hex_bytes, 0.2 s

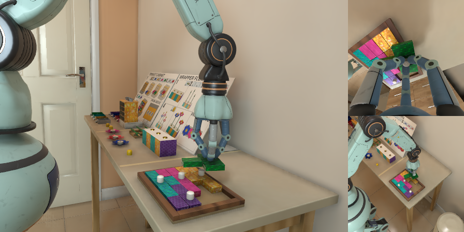R 100 204 613, 1 100 0, 82 -1 -57, 9, tips 0 -12 146, 11 6 146, -12 7 146. Base. Camera 285, 1 18 98, 100 -4 0

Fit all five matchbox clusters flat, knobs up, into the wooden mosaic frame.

7218A1801801801B97FFF800800800800800800800800800800800800
